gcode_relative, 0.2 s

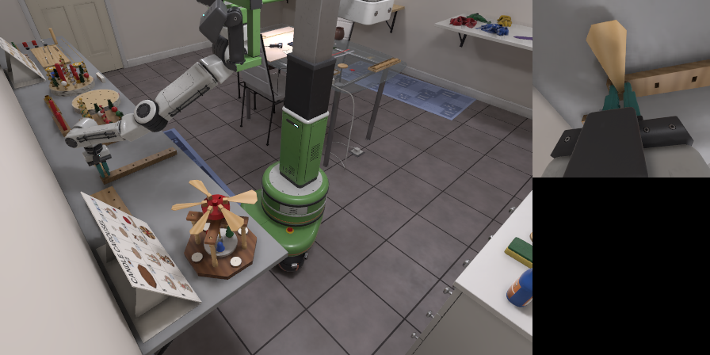R 824 -309 799, 0 5 -100, -100 0 0, 13. Base. Camera 952 977 1718, -48 -58 -66, -78 63 1

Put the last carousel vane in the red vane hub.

G91 G1 X-1.1 Y0.1 Z4.2 A0.0 B0.0 C0.0 S0.4
